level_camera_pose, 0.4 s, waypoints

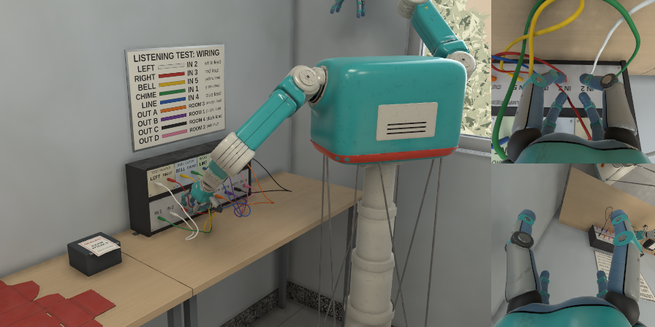R 403 -33 1953, -13 98 12, -91 -7 -40, 126, tips 0 -73 123, 72 0 123, 0 72 123, -72 0 123. L -196 626 1568, -49 75 45, -7 48 -87, 32, tips 0 22 123, 24 0 123, 0 -23 123, -22 0 123. Base. Camera 1485, 0 29 96, 100 1 0
R601492738487598512409493460126t500500500i500500500m500500500r500500500 L451657642451575545493548413032t500500500i500500500m500500500r500500500 B500500500

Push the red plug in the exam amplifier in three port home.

L457634627456581540497543410032i499500500
